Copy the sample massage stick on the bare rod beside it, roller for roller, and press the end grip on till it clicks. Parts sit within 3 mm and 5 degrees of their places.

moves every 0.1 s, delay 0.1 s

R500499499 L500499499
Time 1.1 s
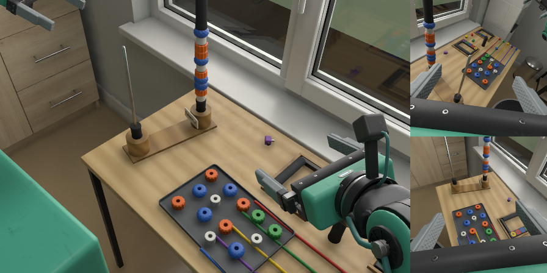C545 R530608349467544583589484543110e563651242 L428606445587539469471489405110e330654425

B497497500
B489488500
B478476500
R500499494 B469466500
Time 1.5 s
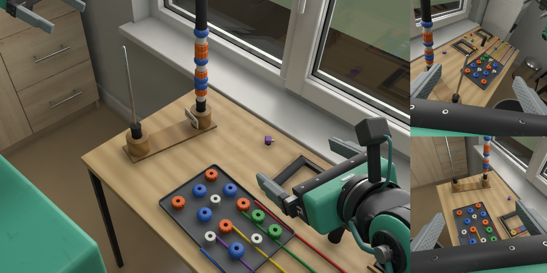C545 R530608346467545583589485543110e564651239 L428607441587538469471488405110e330654422

B464461500
B463460500
L499501502 B466463500
B472470500
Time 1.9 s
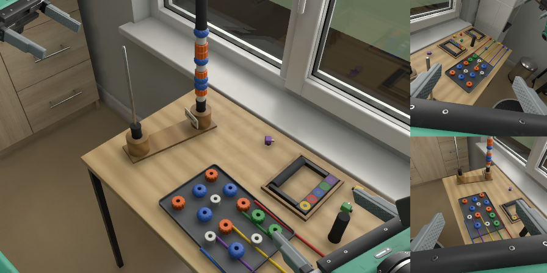C545 R533608322467544583589484543110e566651217 L431606417587539469471489405110e332654401

B481480500
B492491500
hold
hold
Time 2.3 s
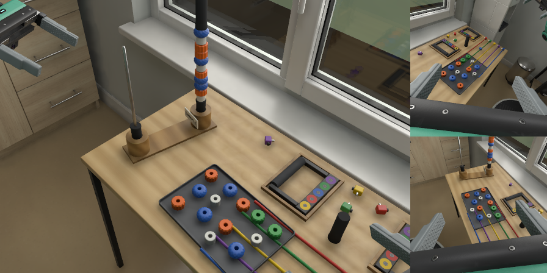C545 R535608312467544583589485543110e568651205 L433606407587539469471489405110e334654388

hold
hold
hold
hold
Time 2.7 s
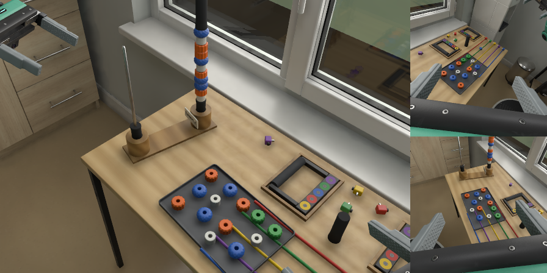C545 R534608312467544583589484543110e568651205 L432606408587539469471489405110e334654389

hold
L505505496500498501460
L512512493500496502460
L521522489501493504460
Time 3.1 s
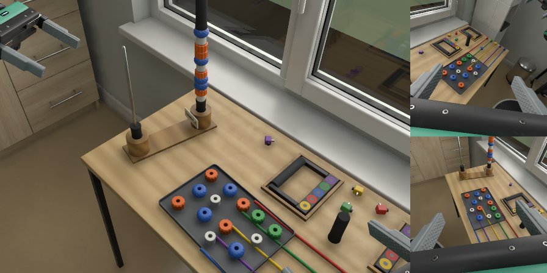C545 R534608313467544583589485543110e568651205 L434608407587540471473488404095e334654388

L528530486501489506460
L533535484500487506468
L534537484500487506500
L535538483501487507500e503499503
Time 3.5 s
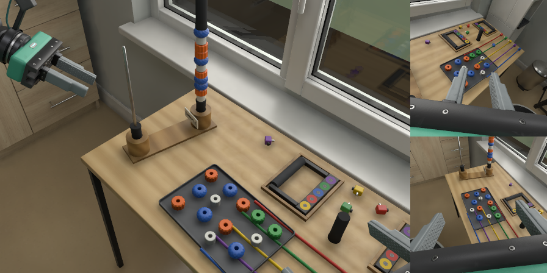C545 R534608312467544583589485543110e568651205 L447622401587547485490487401034e332655386

L535538483501487507500e511501508
L535538483501487507500e520506511
L534539483501487507500e530516510
L534538483501486507500e541526508
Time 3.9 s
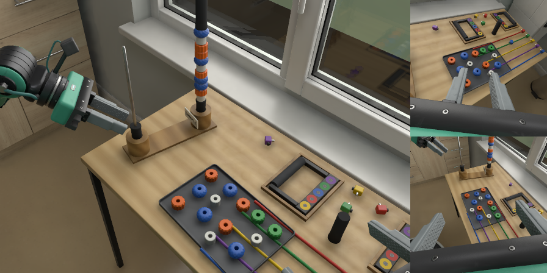C545 R535608312467544583589485543110e568651205 L462639394583556502510488401034e336656389

L534538483500486507500e549532504
L534538483500487507500e553534500
L534538482501487507500
R499499499 L533537482501487507500
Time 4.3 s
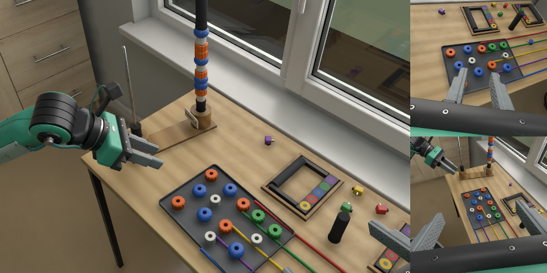C545 R535608312467544583589485543110e568651205 L477656387575564517530491405034e356669390

L533537482501487507500
L532538483501487506500
L531540483501487506500
L528539484500489506500e535498504
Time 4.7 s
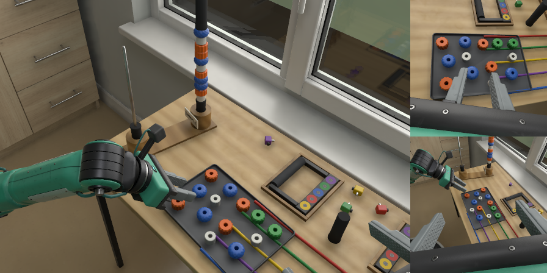C545 R535608312467544583589485543110e568651205 L492672379563571532549496413034e379682385

L524536486500491505500e526466535
L514529494501493503500e516461537
L505521498500496502500e508473524
L500510499e502486512
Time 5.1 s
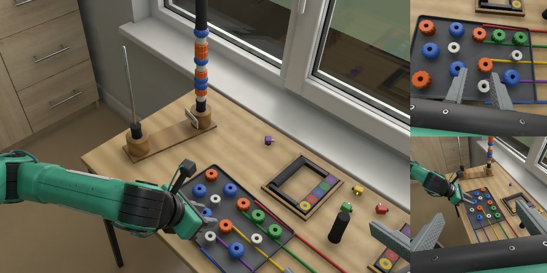C545 R535608312467544583589485543110e568651205 L501687375554574540560500420034e392674392

L499502500
hold
hold
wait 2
L498498499
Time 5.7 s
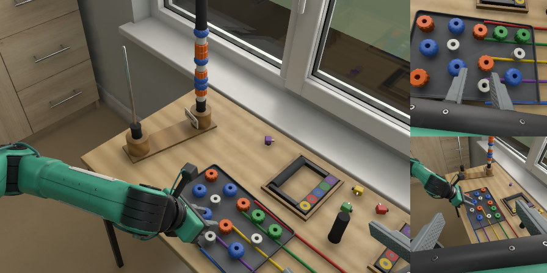C545 R535608312467544583589485543110e568651205 L501689375553575540560500420034e392671395

hold
hold
hold
L502503498e503495504
L504508495e506490508
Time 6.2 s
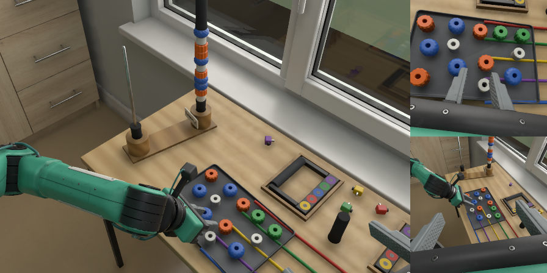C545 R535608312467544583589485543110e568651205 L501688374553575540560500420034e392671395

L506513493e510484512
L506516492e512481513
L504516495e510481512
L501515498e506482511
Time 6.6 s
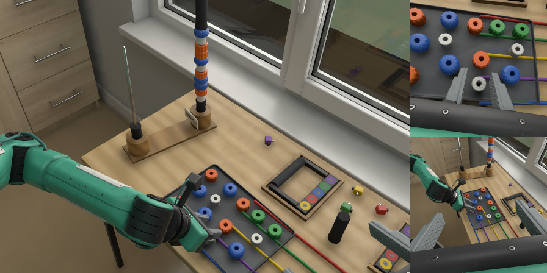C545 R535608312467544583589485543110e568651205 L504694372553574540560500420034e396665399

L499513499e505483510
L499510500e504486508
L499506500e502491505
hold
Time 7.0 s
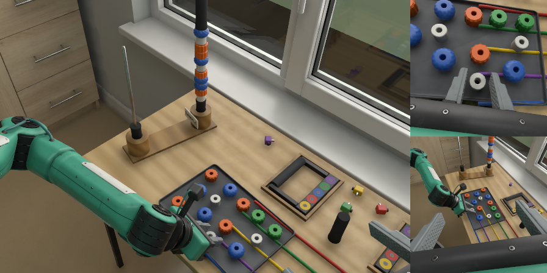C545 R535608312467544583589485543110e568651205 L504700371553574540560500420034e399658404

hold
L499499500500500499466
hold
L499499500500500500500
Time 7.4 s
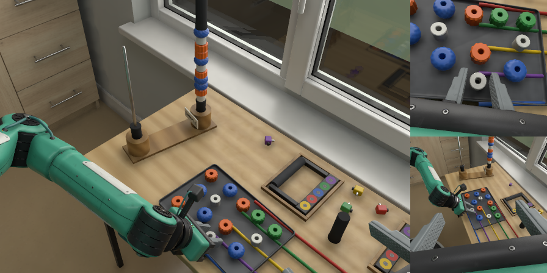C545 R535608312467544583589485543110e568651205 L504701371554574540560500420026e399657404

hold
hold
hold
L499491499
L498481500
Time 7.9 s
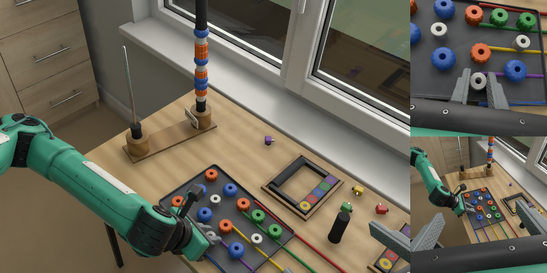C545 R535608312467544583589485543110e568651205 L504701371554574540560500420025e399657404

L495468505500499500500
L491458510500498500500
L485453515500496500500e492475513
L482453519500495500500e488472514
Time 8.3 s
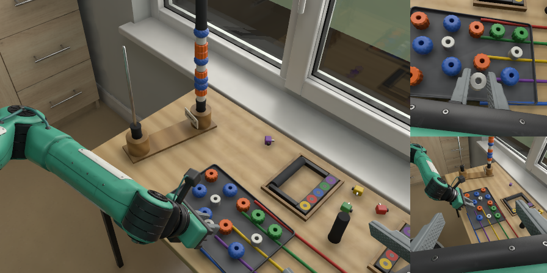C545 R535608312467544583589485543110e568651205 L502688373553574541561500421025e398652407

L480453522500495500500
L478454524500494500500
L478454524500494500500
L478454523500494500500
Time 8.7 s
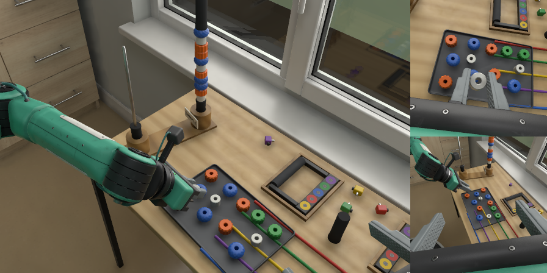C545 R535608312467544583589485543110e568651205 L494668383550574545567500426025e391640412

L478455523500494500500e480473508
L478455524500495500500e480472506
L477454524500495500500e479473504
L477455524500494500500e480475503
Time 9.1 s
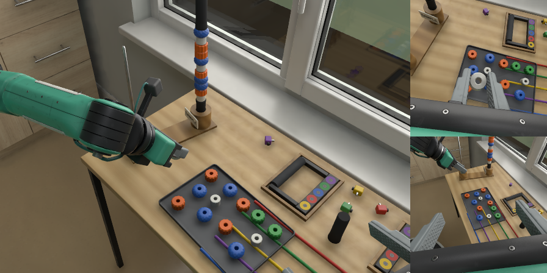C545 R535608312467544583589485543110e568651205 L485649393546574548573500431025e382629415

L477455523500494500500
L478455524500494500500
L477455526501494500500
L477458527501495500500
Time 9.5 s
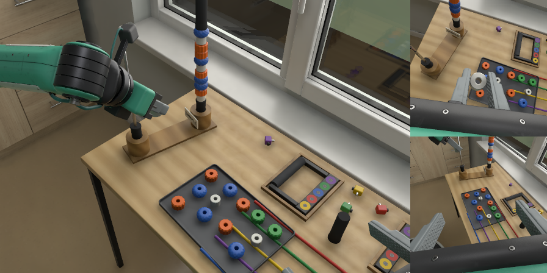C545 R535608312467544583589485543110e568651205 L475629404542575552578499438025e374618416

L477462529500496500500
L479469529500496500500
L484480525
L489489518
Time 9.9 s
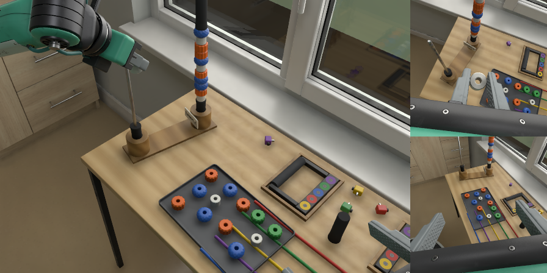C545 R535608312467544583589485543110e568651205 L466613416538575555582500443025e365611415

L494495510
hold
hold
hold
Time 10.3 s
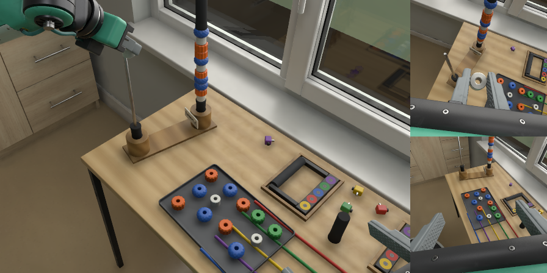C545 R535608312467544583589485543110e568651205 L463610422537574555583500444025e362611414

hold
hold
L500500498
hold
hold
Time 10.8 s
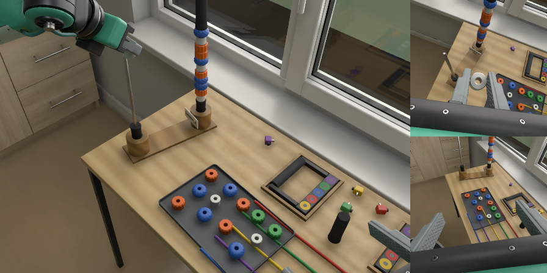C545 R535608312467544583589485543110e568651205 L463611421537574555583500444025e362611414

hold
L494501505
L486502512
L477504520e470500490
Re500500500 L472506524
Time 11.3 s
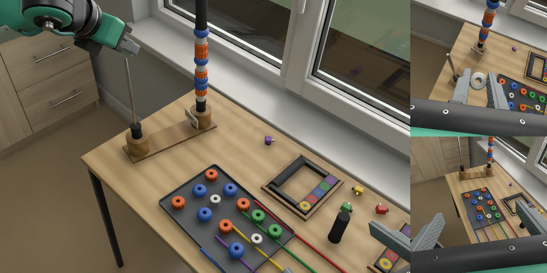C545 R535608312467544583589485543110e568651205 L461611424537574555583500444025e358611413

L475506521e471500488
L483505515500499500500e481501492
L492500507e490498496
L497500501e497500499
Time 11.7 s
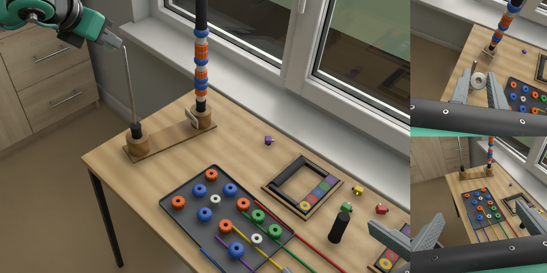C545 R534608312467544583589484543110e568651205 L451614433537575555583500444025e346612408

Le500500500
hold
hold
L504501506
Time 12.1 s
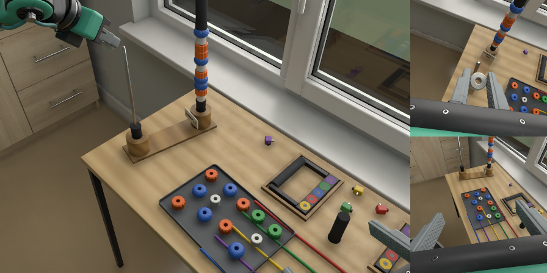C545 R535608312467544583589485543110e567650204 L450614433537575555583500445025e345611408

L508501513
L511503517
L511503517
L507503512
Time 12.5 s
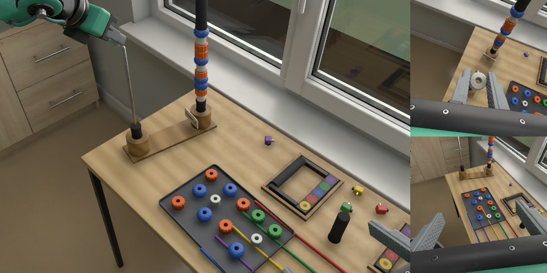C545 R535608312467544583589485543110e567651204 L453615438537575555583500445025e348612409

L503504505
L501505501
L500507500
L499509499
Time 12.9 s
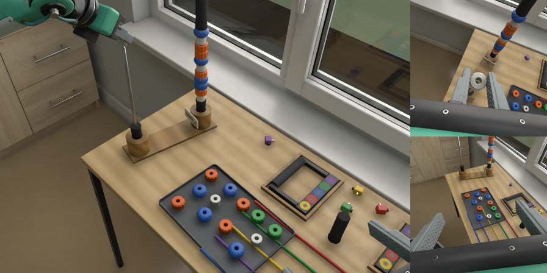C545 R534608312467544583589485543110e567651204 L456617442537575555583500445025e350613410

L499513499
L499524499
L499535499
L499544500
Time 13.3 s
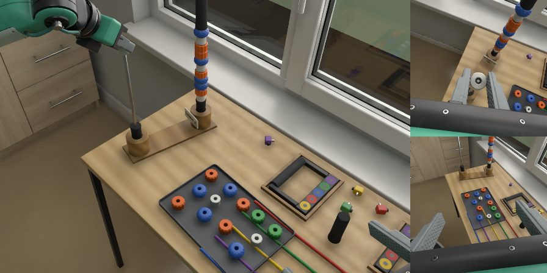C545 R535608312467544583589485543110e567651204 L456624442537575555583500445025e348616409

L499549500
L499552499e490512494
L499552499e494511495
L499552500e497512496
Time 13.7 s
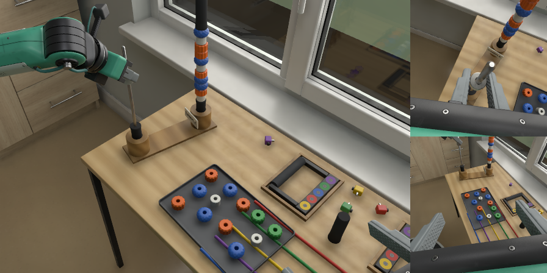C545 R535608312467544583589485543110e567651204 L456646442537575555583500444025e343621406

L499550500
L499546500
L499541500
L498530500
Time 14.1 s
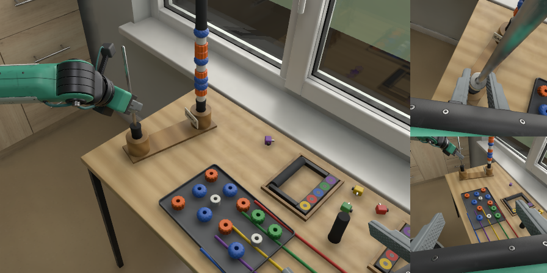C545 R535608312467544583589485543110e567651205 L456667442538575555583499444025e342627404

L498518500501499501515
L499508500501500501511
L500501499500500500500
hold
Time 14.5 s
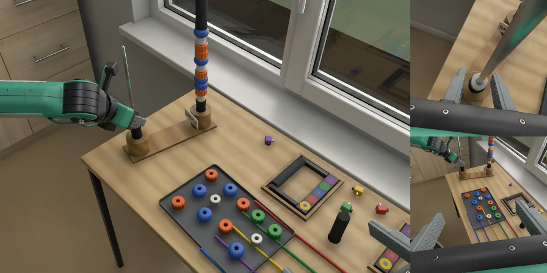C545 R535608312467544583589485543110e567651205 L456677442537574556583500444036e342630403

hold
hold
hold
hold
L495497493
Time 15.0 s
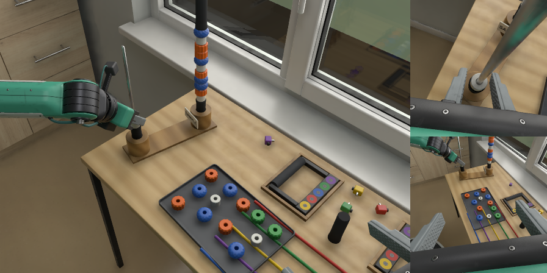C545 R535608312467544583589485543110e567651205 L456677442537574555583500445036e342630403

L490493485
L485489473
L487488464500501500506
L503493459500503500500
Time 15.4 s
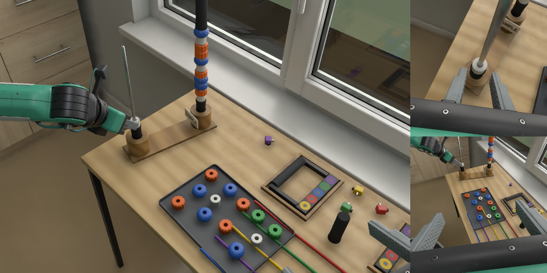C545 R534608312467544583589485543110e567651205 L451674433537574556583500445036e338628402

L522500457500505500500e521511509
L536506461500505500500
L541508465500505500500
L543510466500506500500
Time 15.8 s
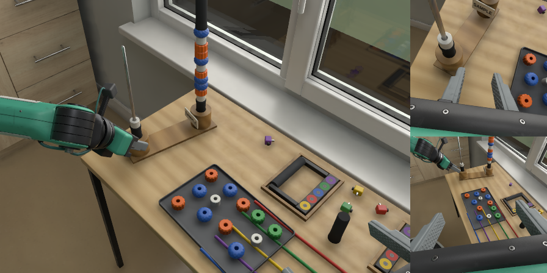C545 R535608312467544583589485543110e567651205 L462674416541574553579500439042e345632404

L543509467500506500500
L544509467500506500500e551522506
L544509468500506500500e551519504
L543509468500506500500e550519500
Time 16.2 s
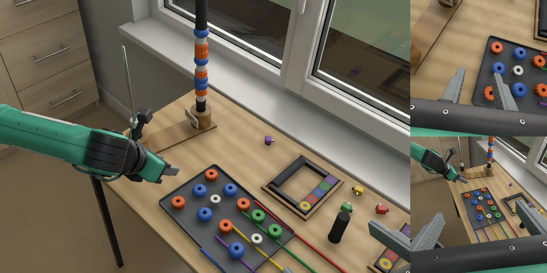C545 R535608312467544583589485543110e567650204 L481678402545574549574500432042e366643408

L543510468500506500500e550520497
L543510468500506500500e549518494
L542512468500505500500e547516492
L539515471500505499500e542515489
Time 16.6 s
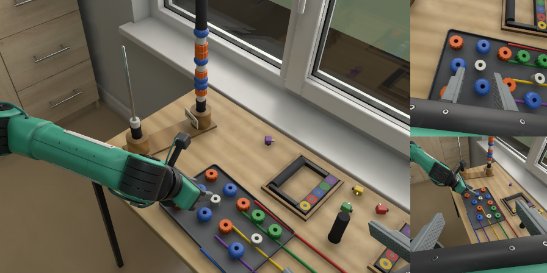C545 R535608312467544583589485543110e567651204 L500683388549574545567500426042e388651407

L534518474500505499500e535514488
L522517483
L511514490500502500500
L503508496
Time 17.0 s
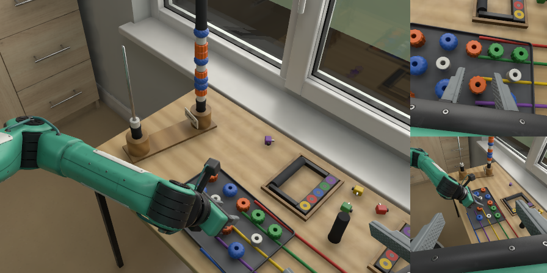C545 R535608312467544583589485543110e567650204 L513691379552574543563500423042e403657403

hold
hold
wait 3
L499499501
L498499501
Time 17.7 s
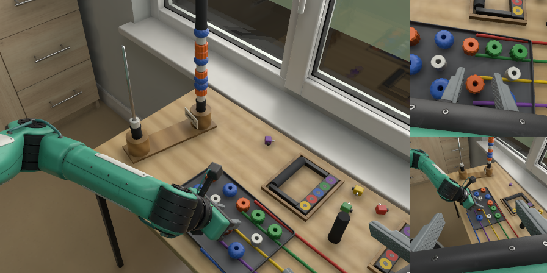C545 R535608312467544583589485543110e567651204 L513692378552574542563500422042e404658402

hold
L499499500
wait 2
L499504500
L498510500
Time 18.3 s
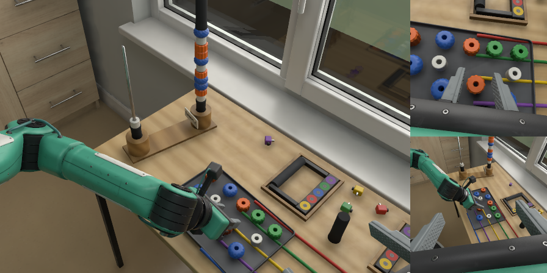C545 R535608312467544583589485543110e567651204 L513692379552574542563500422042e404658402

L498513500
L499514500
L499513500
L499510500
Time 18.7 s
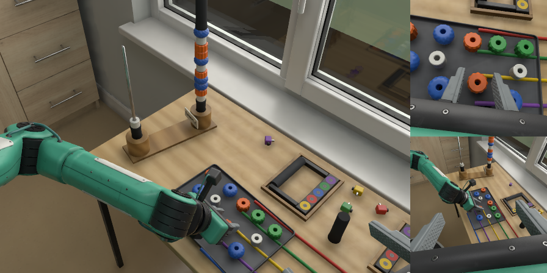C545 R535608312467544583589485543110e567651204 L513697379552574542563500422042e402661401

L499506500
hold
hold
L499499499500500500460
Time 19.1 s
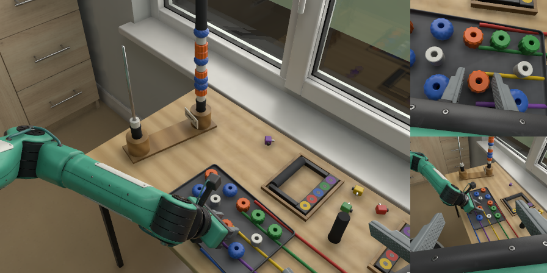C545 R535608312467544583589485543110e567651204 L513701379552574542563500422042e402662400

L499499499500500500460
L499499500499500500469
hold
hold
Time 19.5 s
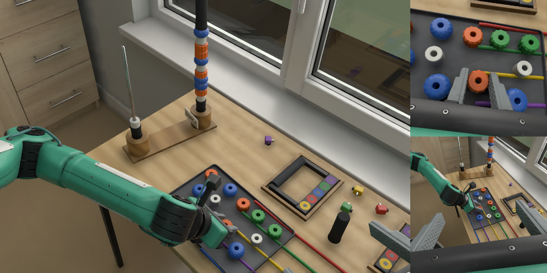C545 R535608312467544583589485543110e567651204 L513701379552574542563500422031e402662400

hold
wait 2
L499491500
L498481500
L493470504500499499500
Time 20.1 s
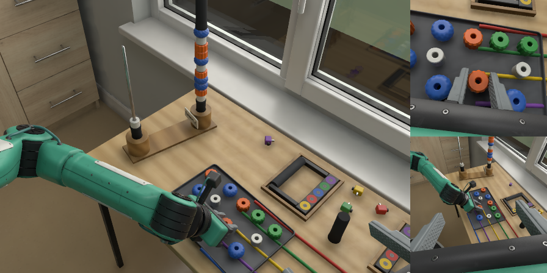C545 R535608312467544583589485543110e567651204 L513698379552575542563500422031e402661400

L487461510500498499500e495482511
L480457515500497500500e489477515
L474458519500496500500e482476515
L471459522500496500500
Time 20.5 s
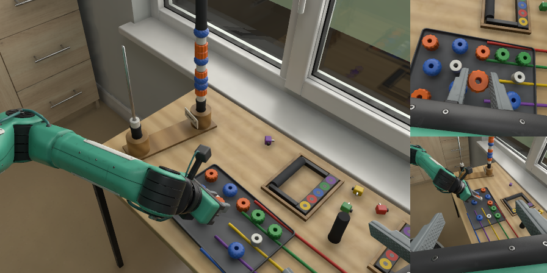C545 R535608312467544583589485543110e567651204 L506682384551574544565499424031e399654405

L470461523500495500500
L469462524501495500500
L469462524501495500500
L469461523500496500500
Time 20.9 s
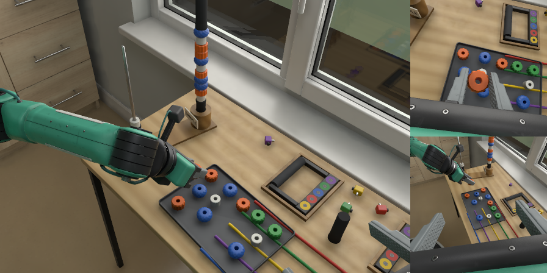C545 R535608312467544583589485543110e567651204 L493665394548574547570500429031e388645410

L469462523500496500500
L469462523500495500500
L468462524500495500500
L469461524500496500500e472474501
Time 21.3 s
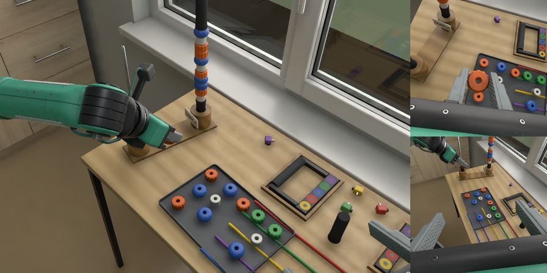C545 R535608312467544583589485543110e567651204 L480649404545574550575499434031e375635413

L469461523500496500500e471474500
L468461523500495500500
L468462524500495500500
L469463525500496500500
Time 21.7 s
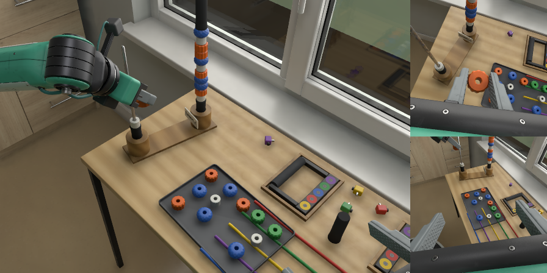C545 R535608312467544583589485543110e567651204 L467632415541574553579499439031e362624412

L470464527500496500500
L471468528501496500500
L474474528501497500500
L481483524
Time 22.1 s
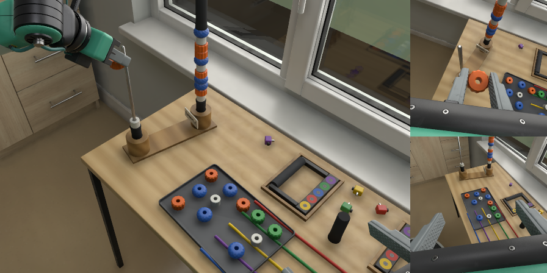C545 R535608312467544583589485543110e567651204 L454618427538574556583500444031e350617410

L489491517500499500500
L495496509
hold
hold
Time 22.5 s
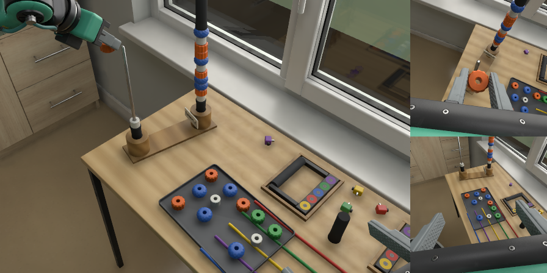C545 R535608312467544583589485543110e567651204 L450615433537574556583500445031e346615408

hold
hold
hold
L500500498
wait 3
